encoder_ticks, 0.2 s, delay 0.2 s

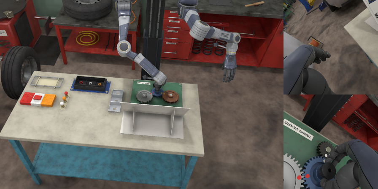R joints -14 55 -85 41 95 -86 -124, 339 76 81, 0 1 -100, -100 8 0, 32, tips 15 21 125, 24 68 125, 7 68 126, -10 40 66, -21 39 60. L joints 16 97 112 101 -60 -85 -123, 355 501 287, 0 0 -100, -100 0 0, 96, tips 15 12 123, 21 -106 124, 4 -106 125, -13 -107 122, -28 -104 102. Torso joints 749. Base. Camera 1664 49 1416, -68 -4 -73, -11 99 4
1890,2673,1082,2518,3128,1068,636,32,15,21,125,24,68,125,7,68,126,-10,40,66,-21,39,60,2226,3153,3328,3198,1370,1079,645,96,15,12,123,21,-106,124,4,-106,125,-13,-107,122,-28,-104,102,749,0,0,2048

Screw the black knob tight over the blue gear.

2044,2605,1095,2673,3072,1198,906,13,17,45,118,23,59,123,6,58,121,-10,40,63,-21,39,56,2226,3153,3328,3199,1370,1078,645,96,15,12,123,21,-106,124,4,-106,125,-13,-107,122,-28,-104,102,749,0,0,2048
